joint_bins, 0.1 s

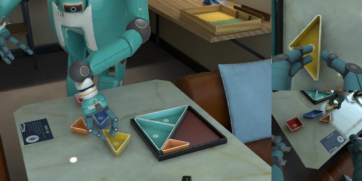R joints 42 37 -23 103 85 -81 35, 438 -52 939, 0 73 -68, 97 16 17, 126, tips 0 -75 146, 12 74 147, -12 74 147. L joints 54 36 -44 57 -143 89 -23, 548 369 743, 2 37 -93, 68 -68 -26, 16, tips 0 17 145, 12 -16 146, -12 -16 146. Torso joints 486. Base. Camera 1499 909 1441, -82 -37 -44, -40 92 -3

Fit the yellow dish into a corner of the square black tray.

128 128 128 128 128 128 128 255 128 128 128 128 128 128 128 128 128 128 127 127 125 128 125 128 30 128 127 128 128 130 128 128 129 128 128 128 128 128
